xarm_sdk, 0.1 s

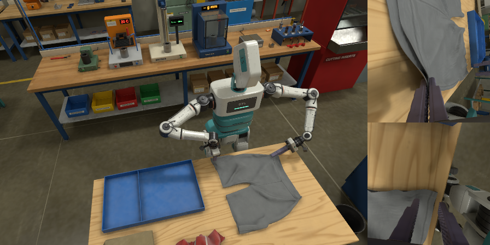R 252 -212 61, -14 12 -98, -99 -1 14, 38. L 347 210 42, -1 -84 -54, 0 -54 84, 4. Base. Camera 1160 -601 1386, -70 14 -70, 24 97 -4
right.set_servo_cartesian([252.1, -212.0, 61.1, 171.7, 6.7, -90.6])
right.set_gripper_position(253)
left.set_servo_cartesian([346.8, 209.9, 42.3, 122.8, 0.0, -0.4])
left.set_gripper_position(23)
base.move(0.0, 0.0, 0.0)

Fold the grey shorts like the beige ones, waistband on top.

right.set_servo_cartesian([245.1, -214.8, 48.1, 176.2, 10.8, -90.4])
right.set_gripper_position(233)
left.set_servo_cartesian([346.6, 210.0, 42.5, 122.8, 0.0, -0.4])
left.set_gripper_position(31)
base.move(-0.1, 0.0, 0.0)
